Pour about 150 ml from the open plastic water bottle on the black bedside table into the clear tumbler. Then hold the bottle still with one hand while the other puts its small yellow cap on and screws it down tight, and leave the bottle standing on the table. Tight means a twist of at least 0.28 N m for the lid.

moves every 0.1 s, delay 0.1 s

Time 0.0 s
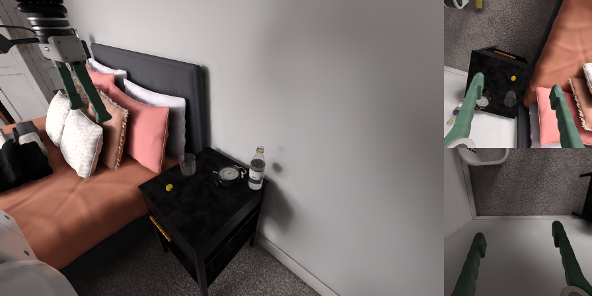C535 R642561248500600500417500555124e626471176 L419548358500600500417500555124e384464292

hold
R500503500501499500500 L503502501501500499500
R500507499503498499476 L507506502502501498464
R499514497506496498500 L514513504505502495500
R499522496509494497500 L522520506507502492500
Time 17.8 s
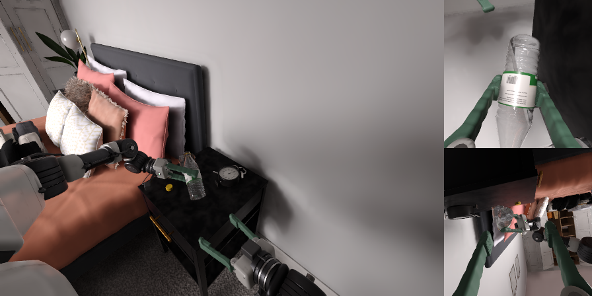C535 R500626327437531571425500434100e565630203 L477631386597519484487593535057e388579330

L500499501502500501500
L499498501506500502500
L499496502510500503500
L499495502513500504500
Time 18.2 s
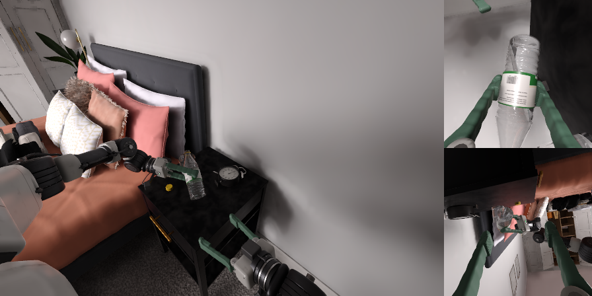C535 R500626327437531571425500434100e565630203 L477630387596524487484588545057e385578328

L499493501515500505500
L499491500516500506500
L499489500516500506500
L500489499516500505500
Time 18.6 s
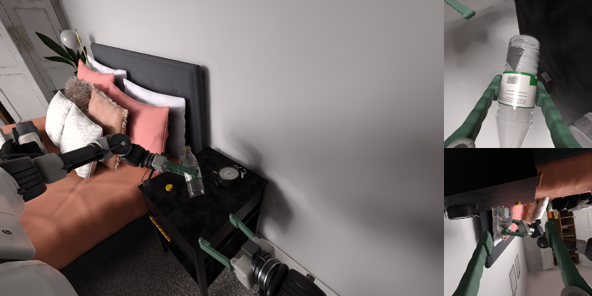C535 R500626327437531571425500434100e565630203 L476627387594535493477574563057e377575323

L501490496517501505500
L502491492517502505500e481484490
L504494482516504503500e481483490
L507498472515506502500
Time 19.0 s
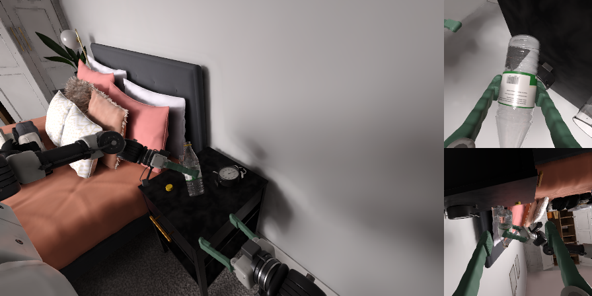C535 R500626327437531571425500434100e565630203 L477624382590543500475553581057e368569318

L508501466515507502500
L508502464515508502500
L509502463514509502500
L509501463515509502500
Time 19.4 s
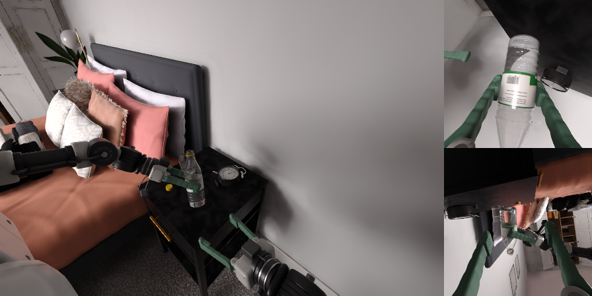C535 R500625327437531571425500434100e565630203 L482624367589546500483532593057e362561314

L509502463515508503500
L508503463514508503500
L508504465514508502500
L507507469512508501500
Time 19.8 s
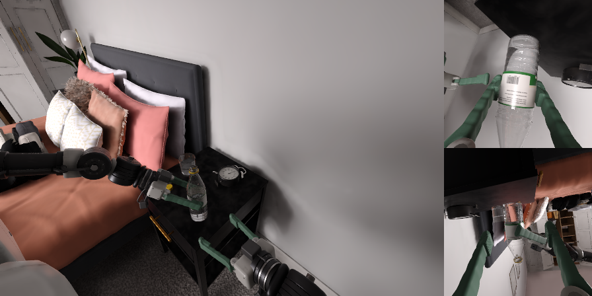C535 R500625327437531571425500434100e565630203 L486626349586550501495506600057e359554313

L505512479508505501500
L502516488504503501500
L500515495
L500512499
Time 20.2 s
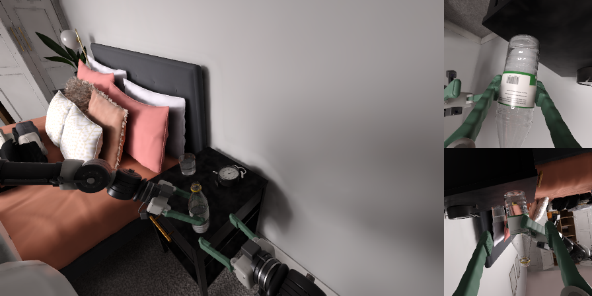C535 R500626327437531571425500434100e565630203 L487633344586551500499501600057e359559312

L500507500500500500500
L500503500
hold
hold
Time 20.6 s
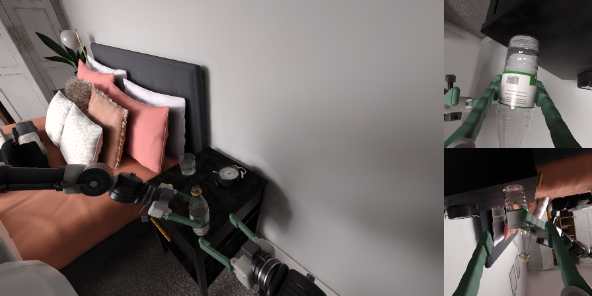C535 R500625327437531571425500434100e565630203 L487634345586551500499500600057e360561311

L500501500500500500525
hold
hold
hold
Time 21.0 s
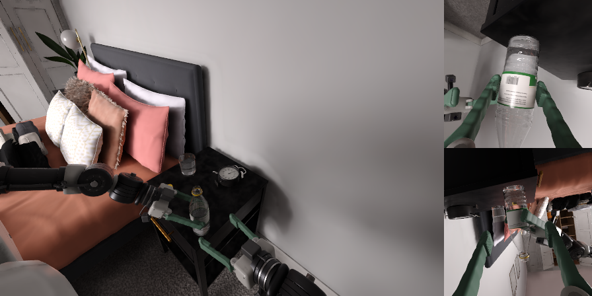C535 R500625327437531571425500434100e565630203 L488634345586551500499500600077e360561311

hold
hold
L499500500
L495499500
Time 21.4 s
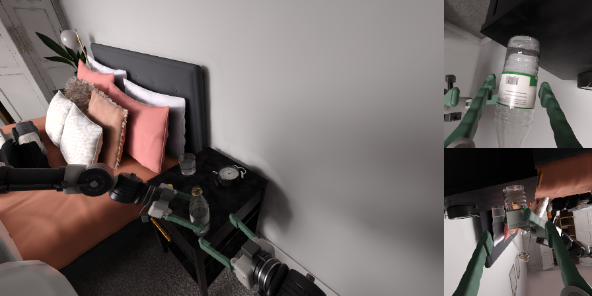C535 R500626327437531571425500434100e565630203 L487634345586551500499500600082e360561311

L490498500
L482496501
R499500501500500500488 L475495501
R495500505 L469494501500500501500e505439516
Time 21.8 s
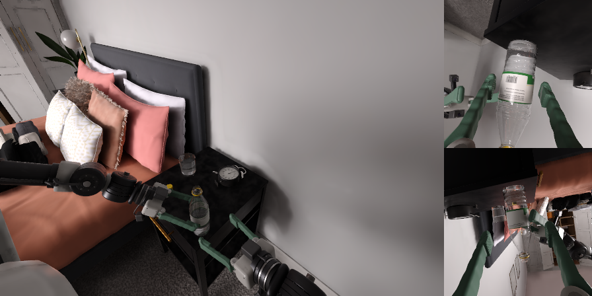C535 R500626327437531571425500434100e565630203 L480633345586551500499500600082e359547314

R492500509 L468494502501500502500e512442515
R494500507e504497508 L480495503
Re518497506 L494498501
R501500501e525495505
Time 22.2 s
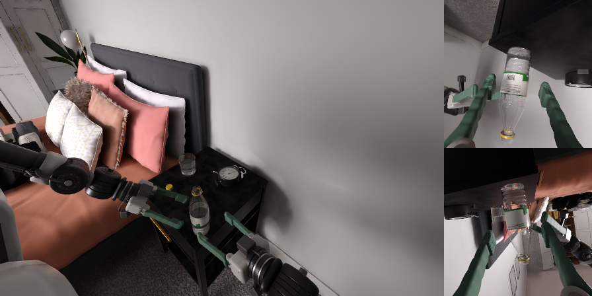C535 R497626330437531571425500434088e568629206 L471631345585553501499500600082e362531318

Re526494506
Re526493506 L500500500500500500476
R493501507e513493512 L493499504500500503500
R482501520 L482497510500500507500
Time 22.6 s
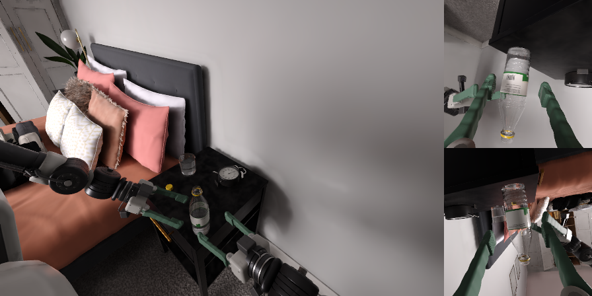C535 R496626331437531571425500434088e577626210 L469631346584554501499500600082e362529318

R477501527 L477496517500501511500
R478501526e485491526 L479496522500501515500
R481500523e490489524 L482496524500501517500
R483500521e489490521 L483496524500501518500e521469510
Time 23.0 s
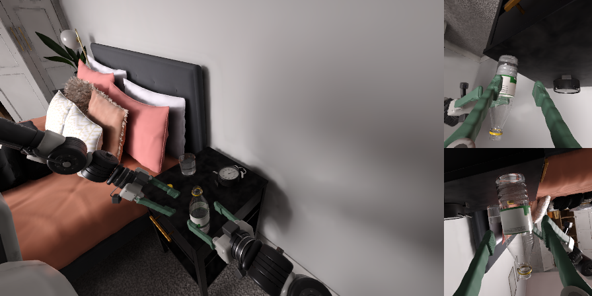C535 R486626342437531571425500434088e570622221 L460629355571571500500500600058e368515321

R486500516 L482496525501500518500e526469512
R491500511500500500466 L482497526501500518500e529471513
R495499505 L484500526500501517500e534475516
R498500502 L486504528500501517500
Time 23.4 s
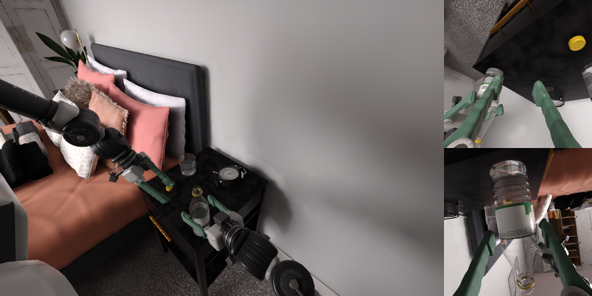C535 R481626347437531571425500434085e567620226 L451629368547588499501500600058e380502327

L487508529501501518500
L489512530501500518500
L490515531501500518500
L491516531501501518500
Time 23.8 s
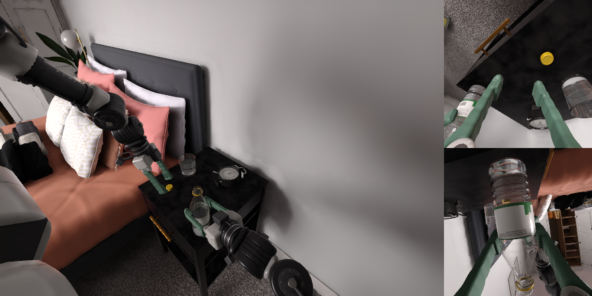C535 R482626348437531571425500434058e566620227 L447633379524597499502500600058e401498337

L492514529501501516500e544510519
L493512526501500514500e533514515
L494510519501500511500e523514511
R500500500500500500497 L496507512501500507500e515510507
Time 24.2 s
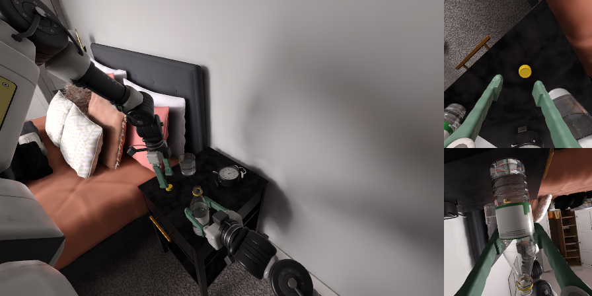C535 R482626347437531571425500434056e566620226 L444639390503600499503501600058e417503345

L498503506501500504500e506505503
L500500503e503501501
L500500501
hold
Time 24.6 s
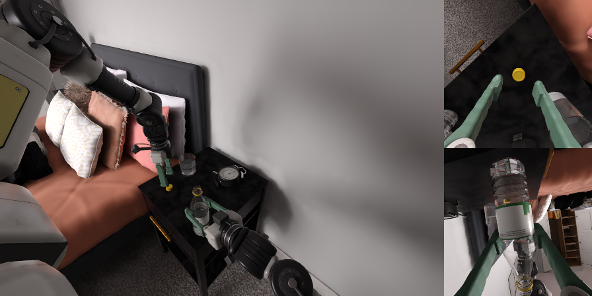C535 R482626348437531571425500434056e566620226 L443640392500600500503500600058e419505346

hold
hold
L500506500e495508502
L499514500e493515504
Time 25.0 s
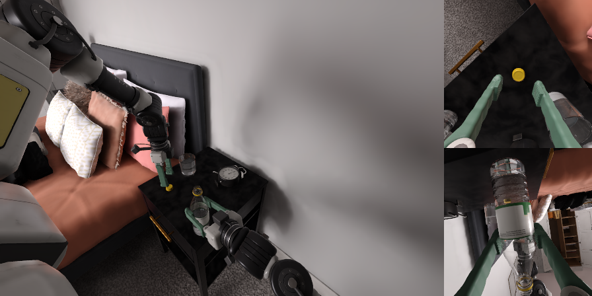C535 R482626348437531571425500434055e566620227 L443641392500600500503500600058e418506346

L498521500
L499523501
L500520501
L500515500
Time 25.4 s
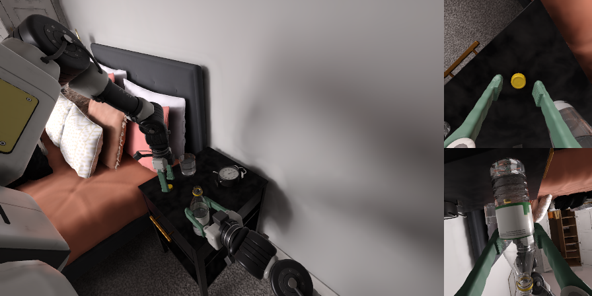C535 R482626347437531571425500434055e566620226 L443650392500600500503500600058e419514348

L500510499
L500507500
hold
hold
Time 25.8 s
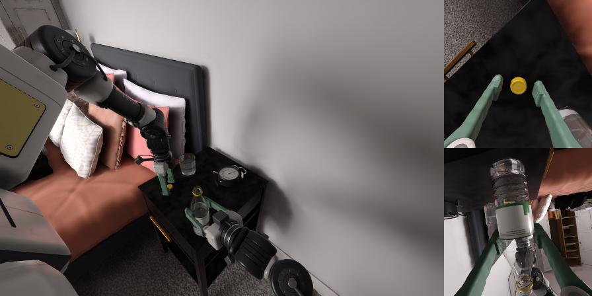C535 R482626348437531571425500434055e566620226 L443653392500600500503500600058e419516349

L500500500500500500462
hold
hold
hold
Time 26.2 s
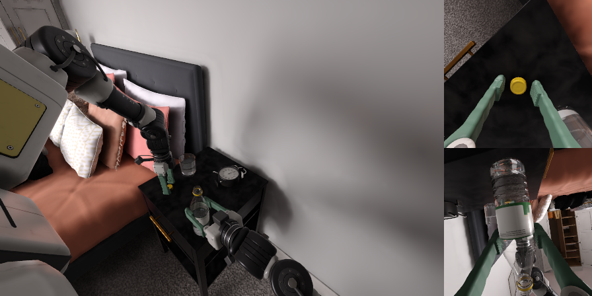C535 R482626348437531571425500434055e566620226 L443653392500600500503500600031e419516349

hold
hold
hold
hold
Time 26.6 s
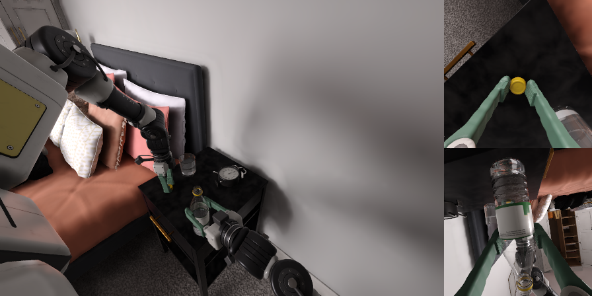C535 R482626348437531571425500434055e566620226 L443653392500600500503500600030e419516349

hold
hold
L500492500
L501483498500499500500
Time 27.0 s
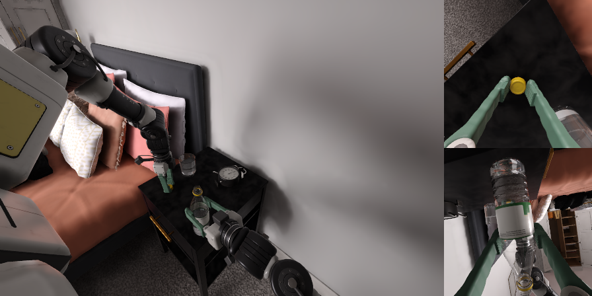C535 R482626347437531571425500434055e566620226 L443652392500600500503500600030e419515349

L506472493500496500500
L512463488500493500500
L518458483499490500500e489474489
L522458479499487500500e487479489
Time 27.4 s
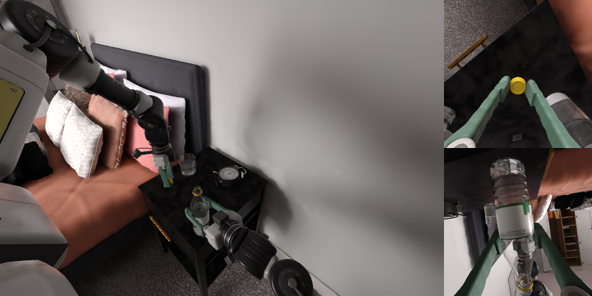C535 R482626348437531571425500434055e566620227 L449634386500600501490499600030e414505345

L523458477499486500500
L523458476499486500500
L522458475499486501500
L522458473499486501500
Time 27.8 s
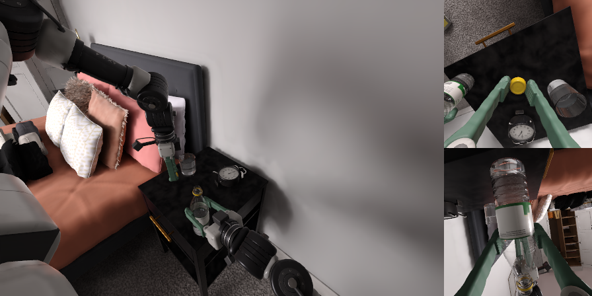C535 R482626348437531571425500434055e566620226 L458618377500600501471499596030e411494339

L522459472499486500500
L521460472499486500500e496484489
L521462472499486500500e496490492
L522467471499486500500
